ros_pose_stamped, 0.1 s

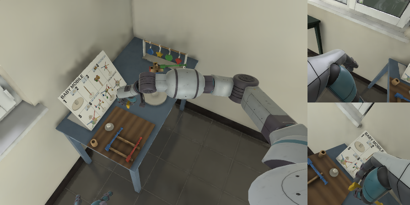R 787 -171 242, 7 -12 -99, 88 48 0, 11, tips 21 42 153, 33 73 154, 9 73 154. L 547 262 224, 43 -54 -72, -63 -75 19, 119, tips 21 14 152, 30 -130 154, 6 -130 154. Base. Camera 248 224 1251, 36 -41 -84, -73 -68 2
right_pose: {position: {x: 0.7872, y: -0.1712, z: 0.2423}, orientation: {x: 0.508, y: 0.859, z: -0.033, w: 0.060}}
right_gripper: {position: 0.0105}
right_thumb: {thumb_x: 0.0212, thumb_y: 0.0422, thumb_z: 0.1526}
right_index: {index_x: 0.0331, index_y: 0.0733, index_z: 0.1545}
right_middle: {middle_x: 0.0089, middle_y: 0.0729, middle_z: 0.1541}
left_pose: {position: {x: 0.5475, y: 0.2622, z: 0.2235}, orientation: {x: 0.883, y: -0.284, z: 0.312, w: 0.206}}
left_gripper: {position: 0.1190}
left_thumb: {thumb_x: 0.0214, thumb_y: 0.0135, thumb_z: 0.1519}
left_index: {index_x: 0.0299, index_y: -0.1296, index_z: 0.1536}
left_middle: {middle_x: 0.0058, middle_y: -0.1301, middle_z: 0.1545}
base: {forward: 0.0000, left: 0.0000, turn_left: 0.000}

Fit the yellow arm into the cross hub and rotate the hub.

right_pose: {position: {x: 0.8033, y: -0.2167, z: 0.2664}, orientation: {x: 0.479, y: 0.876, z: -0.030, w: 0.056}}
right_gripper: {position: 0.0000}
right_thumb: {thumb_x: 0.0232, thumb_y: 0.0597, thumb_z: 0.1471}
right_index: {index_x: 0.0315, index_y: 0.0642, index_z: 0.1514}
right_middle: {middle_x: 0.0080, middle_y: 0.0644, middle_z: 0.1506}
left_pose: {position: {x: 0.5470, y: 0.2622, z: 0.2225}, orientation: {x: 0.883, y: -0.284, z: 0.311, w: 0.206}}
left_thumb: {thumb_x: 0.0213, thumb_y: 0.0135, thumb_z: 0.1519}
